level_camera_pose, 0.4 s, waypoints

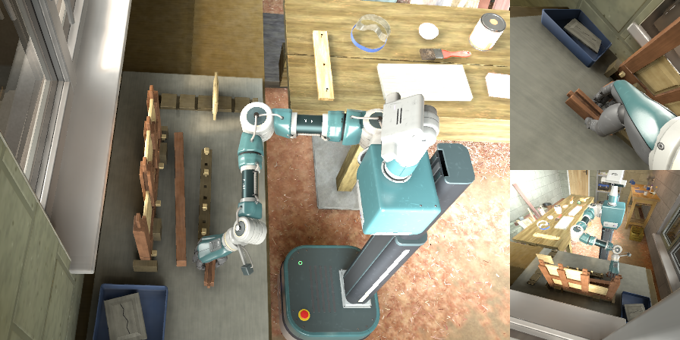R 19 1565 563, 0 100 0, -99 0 -15, 24, tips 17 27 124, 21 67 125, 4 65 125, -12 62 122, -27 63 109. Base. Camera 1615, 8 86 50, 100 -10 0
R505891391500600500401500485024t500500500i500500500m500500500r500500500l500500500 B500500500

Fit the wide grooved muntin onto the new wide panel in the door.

R505884391501600501401501485009t501529489i500485495m500491496r501495498l500499500 B499500500
